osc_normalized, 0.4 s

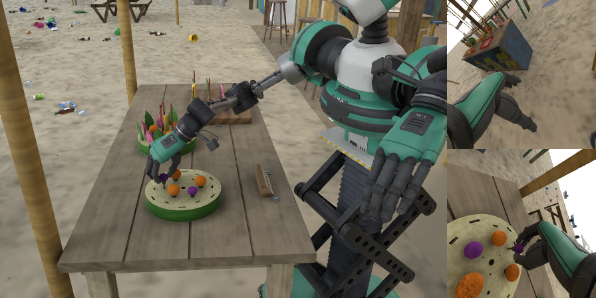R 575 -165 54, 5 -33 -94, 98 17 -1, 21, tips 15 28 124, 24 64 126, 6 64 125, -10 41 62, -21 40 57. L 349 401 281, -1 0 -100, -94 -34 0, 96, tips 15 12 123, 21 -106 124, 4 -106 125, -13 -107 122, -28 -104 102. Base. Camera 786 760 612, -35 -82 -45, -92 39 0

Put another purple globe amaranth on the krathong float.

[-0.010, 0.006, -0.081, 0.000, 0.000, 0.000, 0.86, 0.000, 0.000, 0.000, 0.000, 0.000, 0.000, 0.000, 0.000, 0.000, 0.000, 0.000, 0.000, 0.000, 0.000, 0.000, 0.000, 0.000, 0.000, 0.000, 0.000, 0.000, -1.00, 0.000, 0.000, 0.000, 0.000, 0.000, 0.000, 0.000, 0.000, 0.000, 0.000, 0.000, 0.000, 0.000, 0.000, 0.000, 0.000, 0.000, 0.000]
